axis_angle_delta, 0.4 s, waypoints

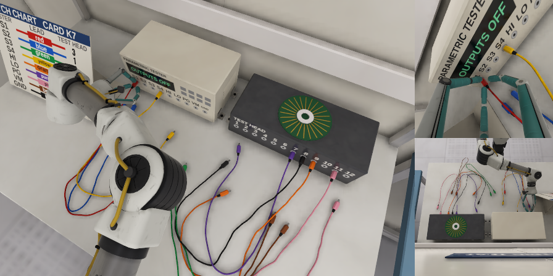R 743 203 70, 80 8 -60, -60 -6 -80, 21, tips 0 -11 197, 13 11 199, -18 11 199. Base. Camera 386 -288 724, 40 21 -89, 47 -88 0

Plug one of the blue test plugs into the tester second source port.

position: -6.7 -3.2 2.2; rotation: -0.08 0.63 0.77 4.8; gripper: 3.6; thumb: 0.0 -1.2 0.2; index: 0.6 0.2 0.0; middle: -0.3 0.1 0.1
base: 0.0 0.0 0.0
